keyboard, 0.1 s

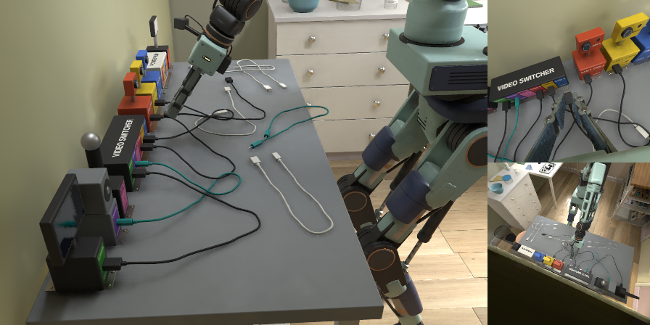R -165 424 958, -55 83 1, 3 0 100, 18. Base. Camera 1313, -1 51 86, 100 2 0

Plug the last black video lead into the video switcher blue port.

> a7 f11 s1 q1 x18
